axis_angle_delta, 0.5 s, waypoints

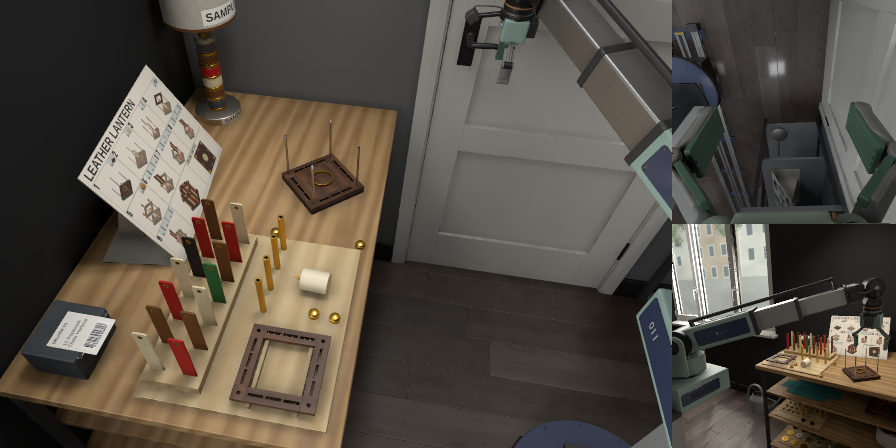R 415 -639 308, 0 0 -100, 0 -100 0, 96. Base. Camera 604 458 917, 12 -66 -74, -98 -19 1

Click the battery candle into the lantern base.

position: 6.5 8.2 -1.0; rotation: 0.09 0.97 -0.24 1.2; gripper: 6.4
base: 0.0 0.0 0.0
